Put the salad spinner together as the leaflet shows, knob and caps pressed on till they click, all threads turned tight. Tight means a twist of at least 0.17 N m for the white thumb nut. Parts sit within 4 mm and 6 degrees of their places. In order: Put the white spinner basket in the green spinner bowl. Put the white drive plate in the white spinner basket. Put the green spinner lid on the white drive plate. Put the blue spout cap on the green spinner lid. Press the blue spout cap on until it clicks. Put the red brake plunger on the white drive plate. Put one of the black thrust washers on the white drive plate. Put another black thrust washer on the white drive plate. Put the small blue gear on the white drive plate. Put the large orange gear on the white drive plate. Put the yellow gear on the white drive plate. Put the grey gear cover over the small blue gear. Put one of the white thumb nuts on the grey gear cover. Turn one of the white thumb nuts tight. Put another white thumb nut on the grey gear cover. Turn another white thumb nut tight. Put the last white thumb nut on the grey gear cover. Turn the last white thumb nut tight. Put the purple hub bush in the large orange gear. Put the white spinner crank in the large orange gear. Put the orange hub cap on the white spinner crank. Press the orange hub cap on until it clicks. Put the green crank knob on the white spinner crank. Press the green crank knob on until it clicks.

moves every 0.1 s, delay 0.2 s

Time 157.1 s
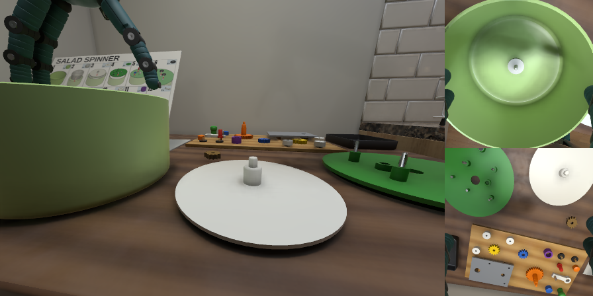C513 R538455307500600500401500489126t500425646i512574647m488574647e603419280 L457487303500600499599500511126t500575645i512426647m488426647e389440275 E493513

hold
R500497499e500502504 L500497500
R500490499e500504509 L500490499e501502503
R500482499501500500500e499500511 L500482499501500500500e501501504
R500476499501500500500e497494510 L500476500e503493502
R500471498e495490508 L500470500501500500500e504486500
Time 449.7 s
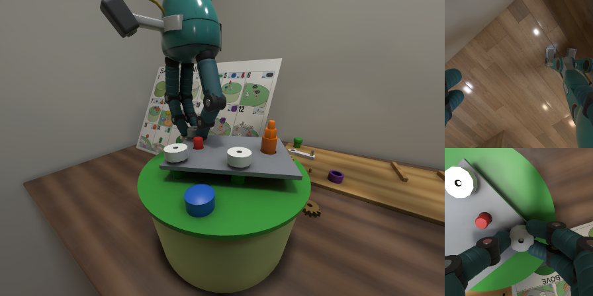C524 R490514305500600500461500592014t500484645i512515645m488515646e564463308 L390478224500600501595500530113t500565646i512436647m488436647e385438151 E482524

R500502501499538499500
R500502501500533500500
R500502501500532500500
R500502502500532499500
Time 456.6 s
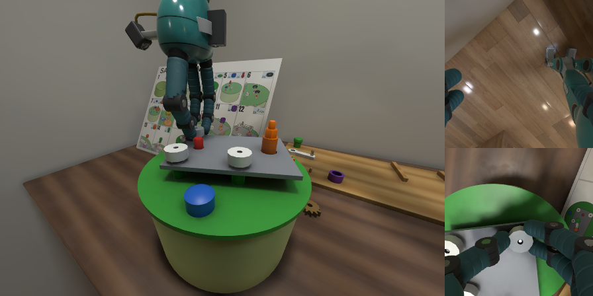C524 R490514305500600500530500595013t500484644i512513645m488516646e564462308 L390478224500600500595500530113t500565646i512436647m488436647e385437151 E482524

hold
hold
Rt500513495i500495498m500487495
Rt500504499i500498500m500496499
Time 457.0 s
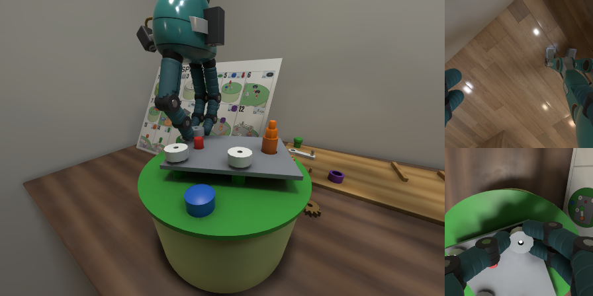C524 R490514305499600500543500590015t500483645i512512645m488518647e564462308 L390478224500600500595500530113t500565646i512436647m488436647e385437151 E482524

Rt500499500i500501500m500501500
Rt500498500i500502500m500502500
Rt500497500i500504500m500503500
hold
R501501499
Ri500502500
R500499500m500502501
R500489500t500501500m500503501
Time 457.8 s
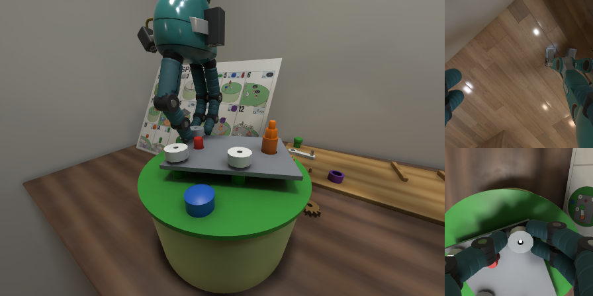C524 R490514305500600500544500590021t500480645i512516645m488519646e564462308 L390478224500600500595500530113t500565646i512436647m488436647e385437151 E482524

R503478500500499500500t500497500i500505500m500505500
R515475503500492500500t500495500i500507501m500505500
R529481506500485500500t500495500i500507501m500503500
R541492508500478500500
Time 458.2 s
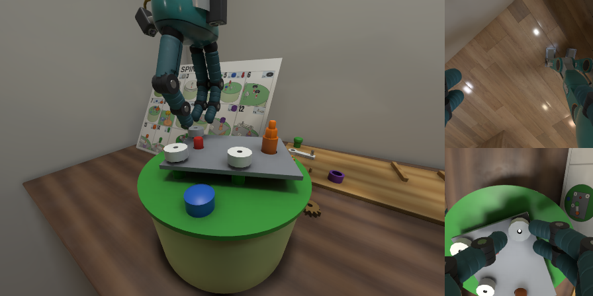C524 R493507305500600500539500592027t500478645i512520645m488523647e567459307 L390478224500600501595500530113t500565646i512436647m488436647e385437151 E482524

R548503509500472500500e547501492
R549510510500469500500t500499501e548503488
R547512510500467500500
R545512509500466500500t500499500
